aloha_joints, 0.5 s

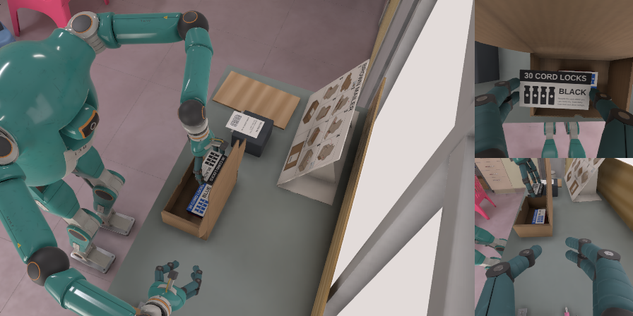R joints 75 52 -12 44 104 -104 9, 609 -286 182, 1 83 -56, 100 -2 0, 36, tips 0 -28 146, 12 26 146, -12 26 146. L joints 112 48 -82 97 -93 80 -19, 537 59 137, 24 0 -97, -6 -100 -1, 105, tips 0 63 146, 12 -59 147, -12 -59 146. Torso joints 442. Base. Camera 813 -632 1358, -14 52 -84, 93 36 6
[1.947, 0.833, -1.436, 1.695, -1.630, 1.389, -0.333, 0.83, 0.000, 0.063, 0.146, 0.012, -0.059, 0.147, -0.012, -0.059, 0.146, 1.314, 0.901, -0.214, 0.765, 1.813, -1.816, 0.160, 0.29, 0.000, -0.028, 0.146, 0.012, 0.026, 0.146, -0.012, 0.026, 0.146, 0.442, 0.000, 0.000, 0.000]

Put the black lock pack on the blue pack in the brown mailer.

[1.916, 0.631, -1.504, 1.572, -1.707, 1.315, -0.239, 0.71, 0.000, 0.053, 0.147, 0.012, -0.052, 0.148, -0.012, -0.049, 0.147, 1.314, 0.904, -0.212, 0.771, 1.815, -1.816, 0.163, 0.29, 0.000, -0.027, 0.146, 0.012, 0.026, 0.147, -0.012, 0.026, 0.146, 0.441, 0.000, 0.000, 0.000]
